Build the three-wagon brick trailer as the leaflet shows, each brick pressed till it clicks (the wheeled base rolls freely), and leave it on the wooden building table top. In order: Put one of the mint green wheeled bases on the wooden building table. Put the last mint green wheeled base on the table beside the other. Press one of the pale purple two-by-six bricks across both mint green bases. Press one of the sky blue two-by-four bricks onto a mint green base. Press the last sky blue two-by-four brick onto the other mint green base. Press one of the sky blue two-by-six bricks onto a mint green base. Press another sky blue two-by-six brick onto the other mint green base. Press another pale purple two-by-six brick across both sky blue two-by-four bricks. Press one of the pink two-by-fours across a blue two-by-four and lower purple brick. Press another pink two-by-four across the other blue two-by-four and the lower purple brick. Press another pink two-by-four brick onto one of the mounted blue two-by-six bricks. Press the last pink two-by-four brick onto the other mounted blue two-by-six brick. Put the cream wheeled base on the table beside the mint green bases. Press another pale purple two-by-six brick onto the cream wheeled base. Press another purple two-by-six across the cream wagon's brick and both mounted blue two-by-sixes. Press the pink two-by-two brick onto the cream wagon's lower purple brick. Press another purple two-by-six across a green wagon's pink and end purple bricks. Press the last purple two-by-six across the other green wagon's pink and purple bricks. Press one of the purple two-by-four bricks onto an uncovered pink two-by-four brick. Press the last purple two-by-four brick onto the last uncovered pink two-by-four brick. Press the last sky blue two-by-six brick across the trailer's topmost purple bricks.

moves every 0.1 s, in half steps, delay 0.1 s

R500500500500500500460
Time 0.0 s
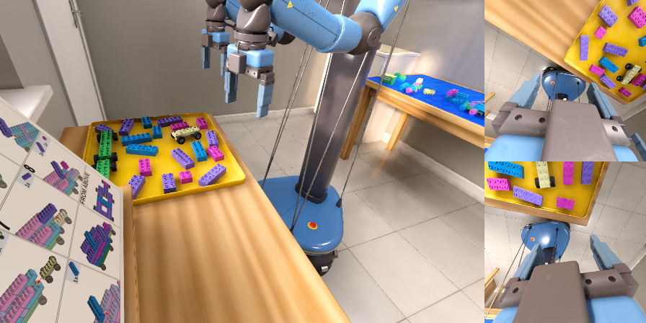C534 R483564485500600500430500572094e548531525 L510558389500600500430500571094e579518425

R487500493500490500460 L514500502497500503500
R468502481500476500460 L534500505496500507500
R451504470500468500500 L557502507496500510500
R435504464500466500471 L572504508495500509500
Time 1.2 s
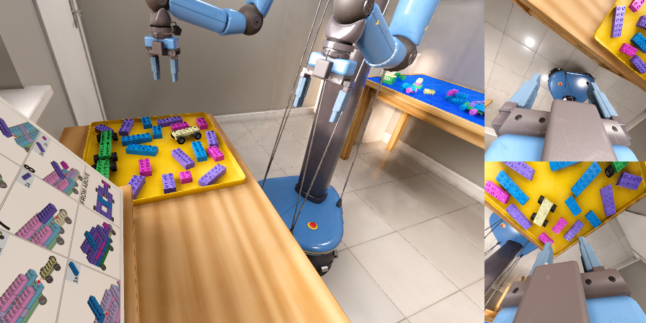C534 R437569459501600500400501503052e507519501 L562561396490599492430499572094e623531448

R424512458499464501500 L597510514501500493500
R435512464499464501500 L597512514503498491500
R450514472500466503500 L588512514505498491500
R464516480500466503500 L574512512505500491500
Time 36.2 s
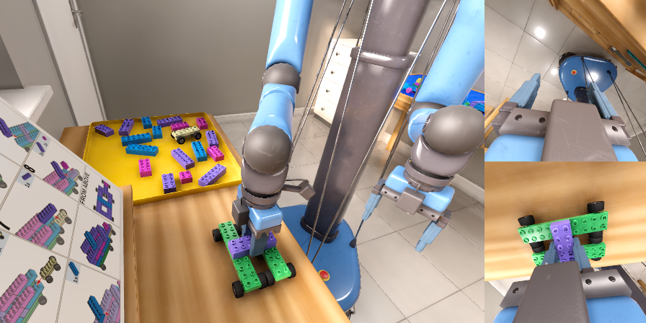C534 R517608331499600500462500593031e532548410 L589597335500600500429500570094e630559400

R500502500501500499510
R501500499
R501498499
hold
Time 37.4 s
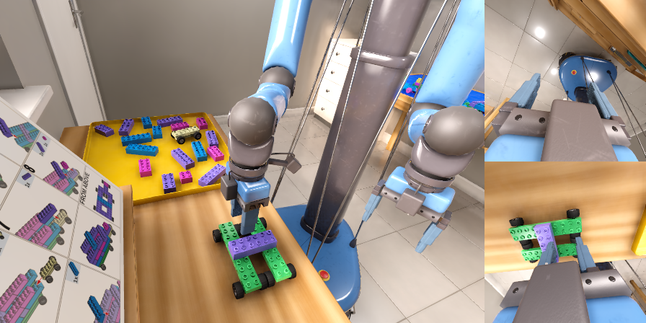C534 R508601344500600499456501590041e530554422 L588597335500600500429500570094e630559400

R440498584501480501500
R442500586501476501500
R442500586501474501500
R440500587503472500500
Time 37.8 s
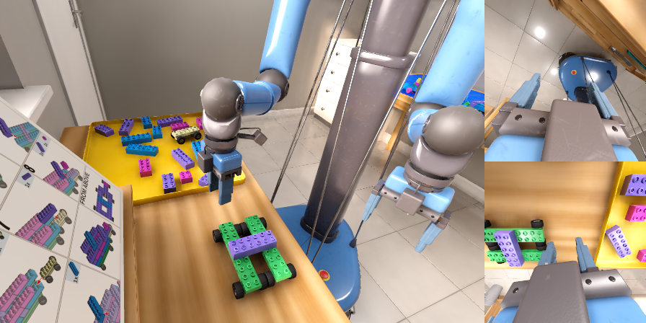C534 R495600363500600499442501581041e530558435 L588597335500600500429500570094e630559400

R439500586503468500500
R439502586501466501500
R439502586501466501500
R439502586501466501500
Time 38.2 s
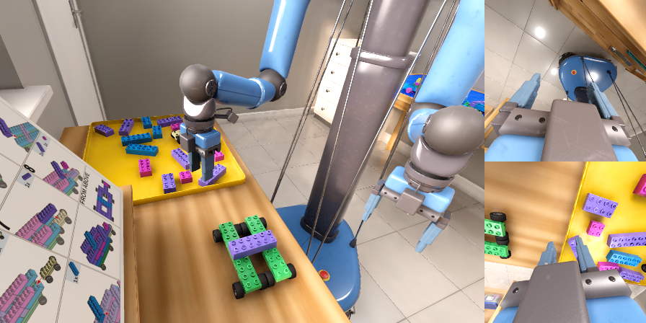C534 R481600383500600499424501565041e530560444 L588597335500600500429500570094e630559400

R439502586501464501500
R439502586501462501500
R440502584501462501500
R440502584501464501500
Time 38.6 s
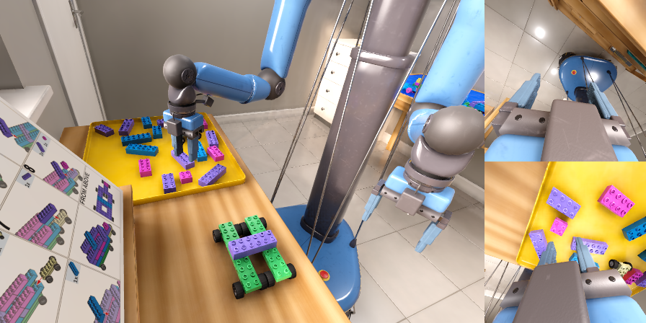C534 R468601402500600499409501541041e530560449 L588597335500600500429500570094e630559400

R439502586501464501500
R437504584501462501500
R437504584501462501500
R437504587501464501500
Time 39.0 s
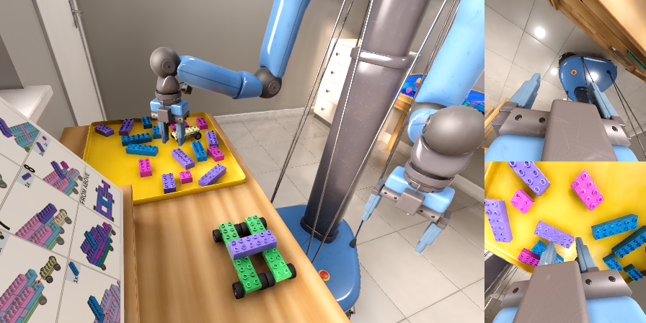C534 R453601423500600499400500510041e526560451 L588597335500600500429500570094e630559400

R437504587501466501500
R439504586501468501500
R439504586501468501500
R439504586501470501500
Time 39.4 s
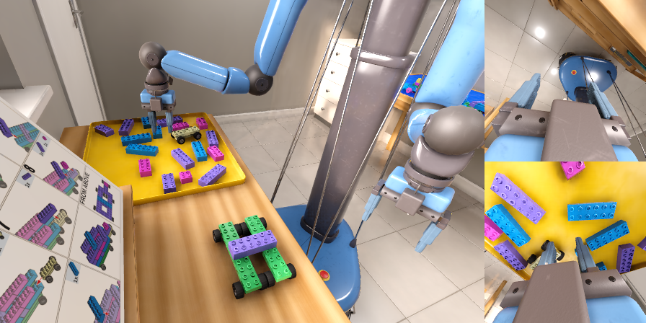C534 R442602440500600499401500487041e517558454 L588597335500600500429500570094e630559400

R439504586501472501500
R437506584501476501500
R440508581501478501500
R449508573501482501500
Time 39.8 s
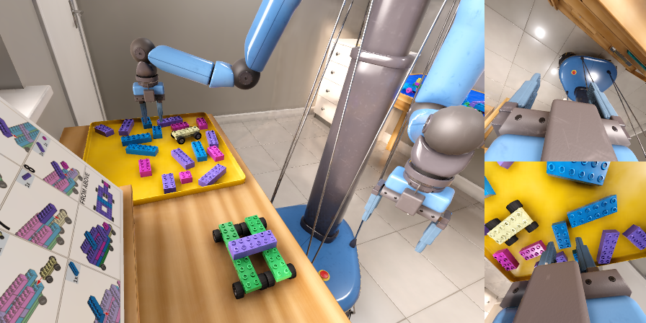C534 R428604458500600499406500467041e506554458 L588597335500600500429500570094e630559400

R458506560501484501500
R467508546501488501500
R476508533501492501500
R486504517
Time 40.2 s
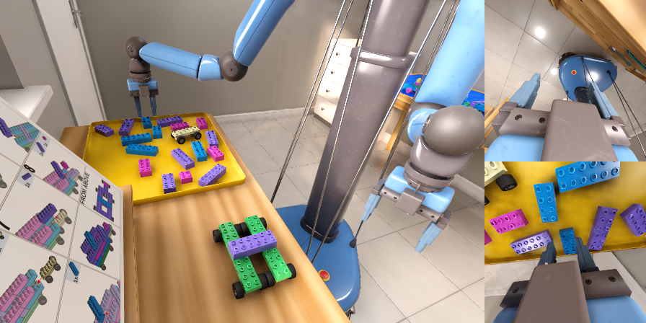C534 R420606471500600499410500457041e498551462 L588597335500600500429500570094e630559400

hold
hold
hold
hold
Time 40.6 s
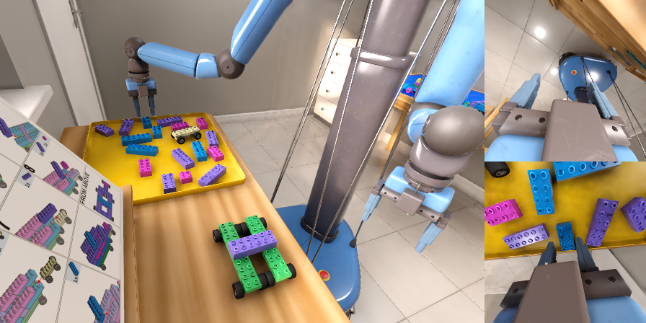C534 R419606472500600500410500456041e498550462 L588597335500600500429500570094e630559400

hold
hold
R499512499
R499524496500502500500
R500518497
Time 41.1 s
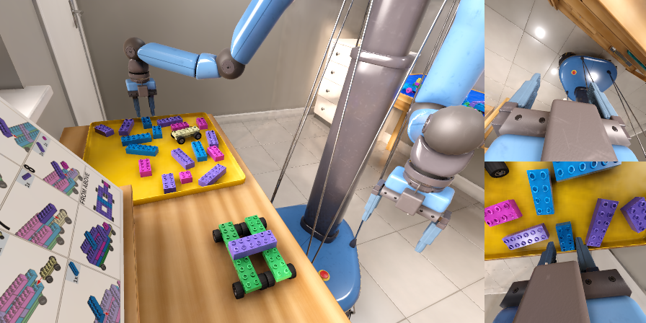C534 R418609471500600500410500457041e498550462 L588597335500600500429500570094e630559400

R500510500500502500500
R500516500
R500526500
R500524500
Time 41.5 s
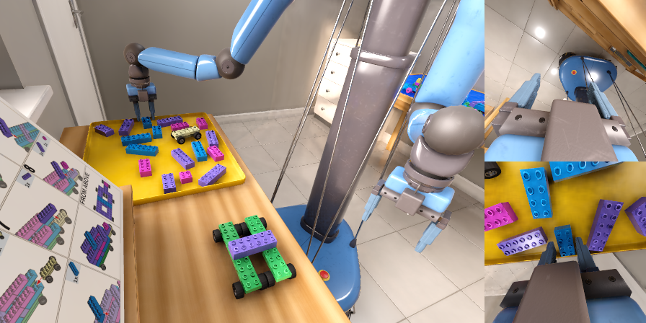C534 R418613471500600500409500458041e498550462 L588597335500600500429500570094e630559400

R500518500
R500510500
hold
hold
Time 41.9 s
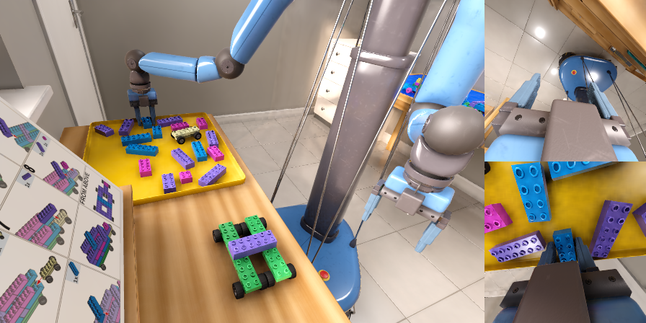C534 R418615471500600500409500458041e497550462 L588597335500600500429500570094e630559400

R500498500500500500460
hold
hold
hold
hold
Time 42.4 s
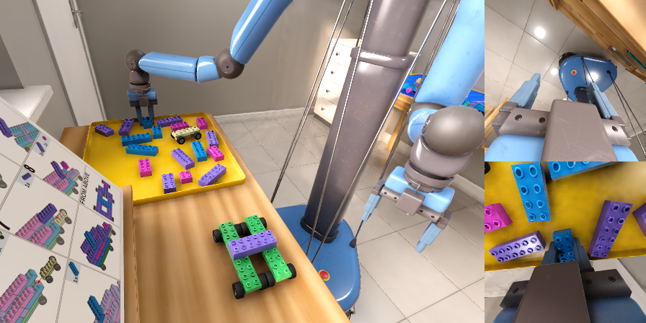C534 R418615471500600500409500458031e497550462 L588597335500600500429500570094e630559400

hold
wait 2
R500482500
R500466500
R501460499
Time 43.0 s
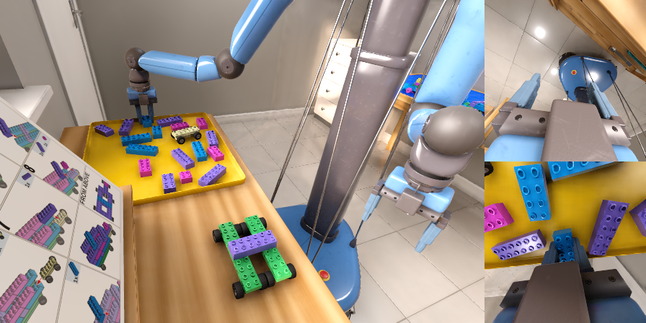C534 R418611471500600500409500458031e498550462 L588597335500600500429500570094e630559400

R504462496
R519470471
R536480443
R547486423
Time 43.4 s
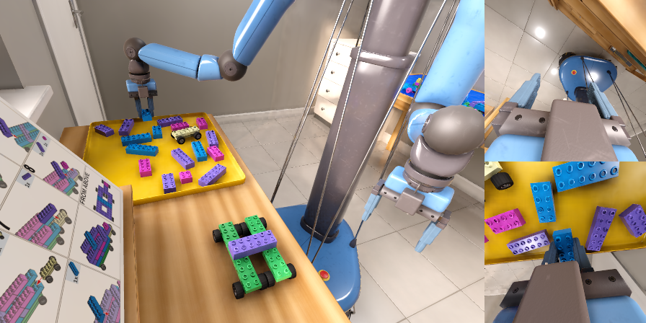C534 R422605465500600500409500458031e502553459 L588597335500600500429500570094e630559400

R553488415
R556492412
R556494412
R554494413
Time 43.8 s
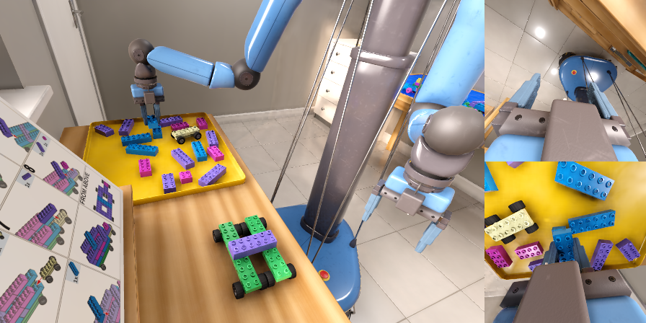C534 R436603443499600500409500458031e513557454 L588597335500600500429500570094e630559400

R554494413499502499500
R554494413
R556494412
R556496412
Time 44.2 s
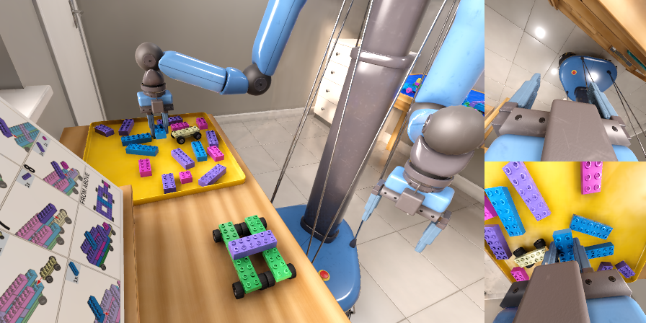C534 R447601426500600500409500459031e521559450 L588597335500600500429500570094e630559400

R554496413
R554496413499502499500
R553496412
R553496412
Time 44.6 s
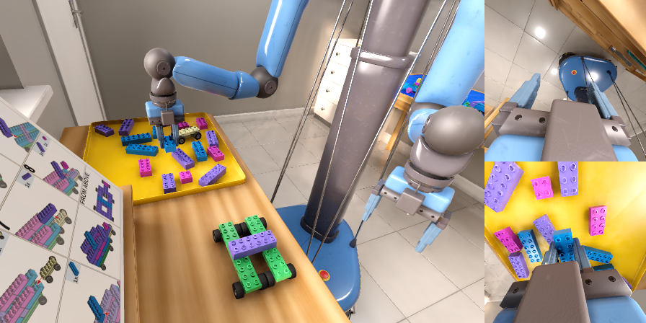C534 R460600404500600500409500459031e525560447 L588597335500600500429500570094e630559400

R554496410
R554496410500502500500
R554496410
R554496413499502499500
